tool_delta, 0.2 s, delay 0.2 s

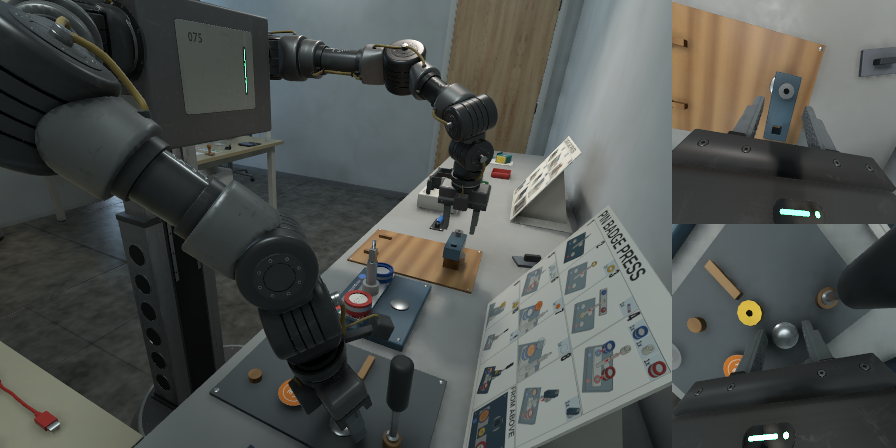R 28 433 353, 28 94 19, 55 0 -84, 49. L 326 343 833, 12 96 24, 89 0 -45, 54. Base. Camera 451, 1 38 92, 100 -3 0

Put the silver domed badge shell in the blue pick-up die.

R499500503499501500497 L500500500 B500500500
